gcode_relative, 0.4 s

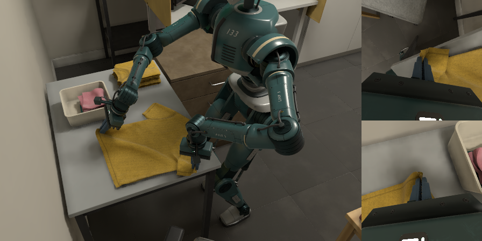R 630 -19 71, 54 -20 -82, -10 -98 17, 4. L 348 271 38, -1 0 -100, 80 -61 0, 3. Base. Camera 694 967 988, -28 -68 -68, -92 38 0

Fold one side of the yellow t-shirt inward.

T1 G91 G1 X0.1 Y27.5 Z-5.1 A-4.7 B-2.8 C-3.3 S1.2
T2 G91 G1 X0.0 Y0.0 Z0.0 A0.0 B0.0 C0.0 S2.9
